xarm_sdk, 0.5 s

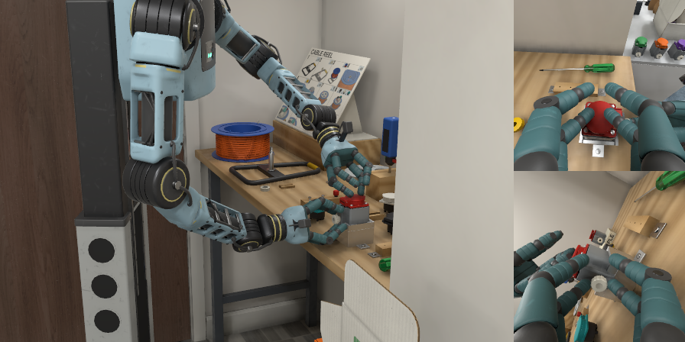R 393 28 67, 91 40 0, 16 -37 -92, 23, tips 19 -20 131, 19 19 131, -19 18 131, -19 -19 131. L 440 61 136, 39 -73 -57, -88 -47 0, 11, tips 19 14 131, 19 -14 131, -19 -14 131, -19 14 131. Base. Camera 293 -1351 575, -6 96 -28, 100 6 -1
right.set_servo_cartesian([392.6, 27.6, 66.7, -89.9, -23.7, -66.2])
right.set_gripper_position(173)
right.move_thumb(18.5, -19.7, 131.0)
right.move_index(18.6, 19.2, 131.0)
right.move_middle(-18.6, 18.3, 130.7)
right.move_ring(-18.6, -18.9, 131.0)
left.set_servo_cartesian([440.4, 60.8, 135.8, -179.5, -55.4, -62.6])
left.set_gripper_position(87)
left.move_thumb(18.6, 14.0, 131.5)
left.move_index(18.6, -13.7, 131.2)
left.move_middle(-18.6, -14.1, 131.4)
left.move_ring(-18.6, 13.8, 131.2)
base.move(0.0, 0.0, 0.0)

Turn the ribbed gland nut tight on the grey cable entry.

right.set_servo_cartesian([388.1, 33.8, 75.5, -90.9, -62.3, -65.8])
right.set_gripper_position(197)
right.move_thumb(18.5, -21.1, 131.0)
right.move_index(18.6, 21.2, 130.9)
right.move_middle(-18.6, 20.3, 130.7)
right.move_ring(-18.6, -20.9, 130.0)
left.set_servo_cartesian([440.1, 61.1, 130.3, -179.7, -55.0, -62.5])
left.set_gripper_position(91)
left.move_thumb(18.2, 14.3, 131.0)
left.move_index(18.6, -13.6, 131.1)
left.move_middle(-18.6, -17.0, 131.4)
left.move_ring(-18.6, 18.8, 132.9)
base.move(0.0, 0.1, 0.0)
